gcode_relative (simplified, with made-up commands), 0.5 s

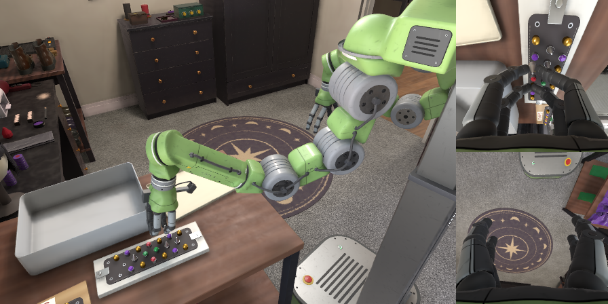R 362 -141 61, 0 0 -100, 0 100 0, 126, tips 18 -74 147, 18 74 147, -18 74 147, -18 -74 147. L 330 653 70, 6 24 -97, -97 25 0, 7, tips 19 12 146, 18 -11 146, -18 -6 146, -18 6 146. Base. Camera -209 836 705, 63 -51 -59, -65 -76 -4

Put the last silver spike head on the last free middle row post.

T2 G91 G1 X0.7 Y107.9 Z-2.0 A0.0 B0.0 C0.0 S0.0
